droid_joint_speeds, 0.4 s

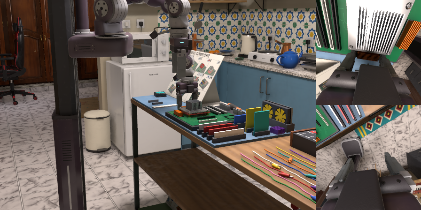R joints 40 -2 55 99 0 27 -40, 291 -379 296, 0 0 -100, 0 -100 0, 94. L joints -19 64 32 75 -1 8 -55, 415 69 51, 1 0 -100, -97 -26 -1, 70. Torso joints 917. Base. Camera 39 -1748 512, 12 96 -24, 99 -13 -1

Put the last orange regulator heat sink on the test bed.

[0.00, 0.00, 0.00, 0.00, 0.00, 0.00, 0.01, 0.00, 0.18, -0.36, 0.10, 0.32, -0.02, -0.06, 0.07, 0.13, 0.000, 0.000, 0.000, 0.000]
